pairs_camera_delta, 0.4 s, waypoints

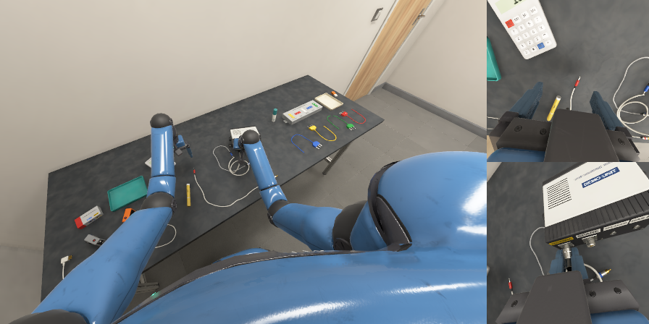R -27 -74 894, -25 10 96, 97 4 25, 17. L -314 -21 807, 0 58 82, 90 -35 25, 94. Camera 771, 0 -58 -82

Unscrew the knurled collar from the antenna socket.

R: position x=-1 y=+2 z=-2 rotation rx=+8.0 ry=+29.8 rz=-36.1 grip=-17 | L: position x=+0 y=+0 z=-1
